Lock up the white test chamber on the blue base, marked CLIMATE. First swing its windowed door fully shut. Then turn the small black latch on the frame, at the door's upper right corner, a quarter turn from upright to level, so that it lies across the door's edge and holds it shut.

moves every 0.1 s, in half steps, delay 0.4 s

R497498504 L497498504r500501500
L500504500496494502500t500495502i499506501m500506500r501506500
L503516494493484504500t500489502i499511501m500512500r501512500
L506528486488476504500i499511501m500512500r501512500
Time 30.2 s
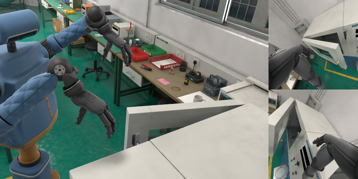C530 R478629412500600500597500477096t517487622i529606624m506607625r482607621e396625387 L487614512500600500403500523096t517513622i529394624m506393625r482393621e451590592

L509538482485470506500t500489500i499512500m500512500r501512500
L510546477484468504500t500490500i499512500m500512500r501512500
L513554473483466502500t500490500i499511500m500512500r501512500
R496496502 L513562468484466499500t500488500i499510500m500511500r501511500
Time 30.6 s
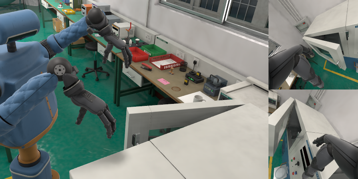C530 R478629412500600500597500477096t517487622i529606624m506607625r482607621e396625387 L488617510498600496401499515086t517505624i528403625m506401625r483402621e451591591

L512564467483468498500t500490500i500505500m500505500r500505500
L514568466482468496500t500502500i500501500m500501500r500503500
L515570465480468497500t500492499i499507499m500504499
L514570463478470493500t500499500i500502500m500502500
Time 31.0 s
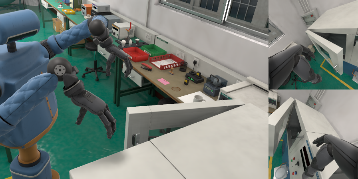C530 R478630412500600500597500477096t517487622i529606624m506607625r482607621e396625387 L491628504498599483401496490060t517493624i527417625m506416625r484417621e454594587

L514568463479470491500t500496500i500501500r500501500
L514564461478472489500
L514558461475474486500
L514552461474476484500
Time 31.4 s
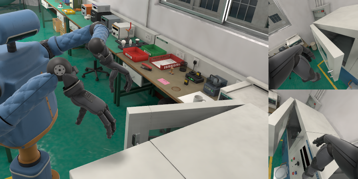C530 R478629412500600500597500477096t517487622i529606624m506607625r482607621e396625387 L495644495506595470406495467047t517486624i526423624m506421624r485421621e458601580

L512544462475480482500
L510530459473484478500
L508516455472486476500
L507508453472490476500
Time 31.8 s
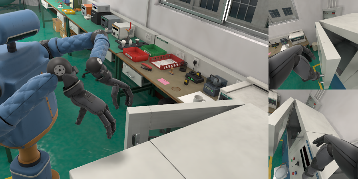C530 R478629412500600500597500477096t517487622i529606624m506607625r482607621e396625387 L499658485522588457414496449046t517485624i526422625m506421625r485421621e461609572

L504502448470494477500
L506500443470498477500
L509500439472502476500
L510500438472506476500
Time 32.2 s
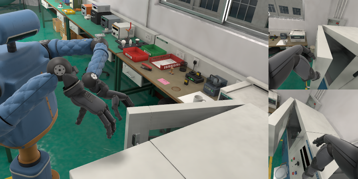C530 R478629412500600500597500477096t517487622i529606624m506607625r482607621e396625387 L503664475541573445421498439046t517484624i526421625m506421625r485421621e462617563

L511500440474508480500e493552465
Re504500503 L513498443477508483500e492562468
L515500447481508485500
L518500452485508488500e483522459
